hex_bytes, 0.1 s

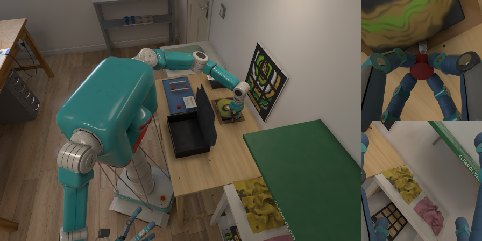R -85 672 118, 78 10 62, 62 5 -79, 126, tips 0 -73 123, 72 0 123, 0 72 123, -72 0 123. L 332 990 826, 0 100 -1, 90 0 44, 21, tips 0 18 123, 18 0 123, 0 -17 123, -17 0 123. Base. Camera 1058, 0 78 62, 100 0 0

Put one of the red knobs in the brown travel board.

80080080080080080000080080080080080080080080080080080080080180A843800800800F398008008007FD80D7F38008008007EF80D808800800800
